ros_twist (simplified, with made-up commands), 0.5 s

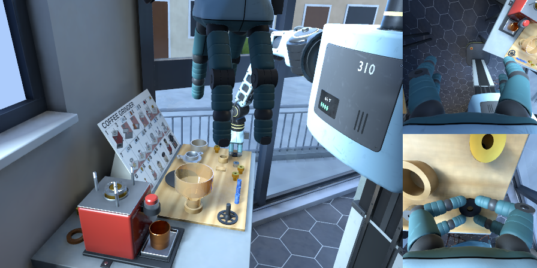R 108 -631 -7, 0 0 -100, -28 -96 0, 12, tips 19 -13 110, 19 15 109, -19 14 109, -19 -14 109. L 382 152 506, 0 0 -100, 0 -100 0, 112, tips 19 66 131, 19 -66 131, -19 -66 131, -19 66 131. Base. Camera 460 435 605, -17 -89 -42, -98 17 3

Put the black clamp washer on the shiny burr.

right_twist: {linear: {x: 0.000, y: 0.001, z: 0.001}, angular: {x: 0.00, y: 0.00, z: 0.00}}
right_gripper: {position: 0.000}
right_thumb: {thumb_x: 0.000, thumb_y: 0.008, thumb_z: -0.007}
right_index: {index_x: 0.000, index_y: -0.008, index_z: -0.008}
right_middle: {middle_x: 0.000, middle_y: -0.009, middle_z: -0.008}
right_ring: {ring_x: 0.000, ring_y: 0.009, ring_z: -0.008}
left_twist: {linear: {x: 0.000, y: 0.002, z: 0.000}, angular: {x: 0.00, y: 0.00, z: 0.00}}
left_gripper: {position: 0.112}
left_thumb: {thumb_x: 0.000, thumb_y: 0.000, thumb_z: 0.000}
left_index: {index_x: 0.000, index_y: 0.000, index_z: 0.000}
left_middle: {middle_x: 0.000, middle_y: 0.000, middle_z: 0.000}
left_ring: {ring_x: 0.000, ring_y: 0.000, ring_z: 0.000}
cmd_vel: {linear: {x: 0.000, y: 0.000}, angular: {z: 0.000}}
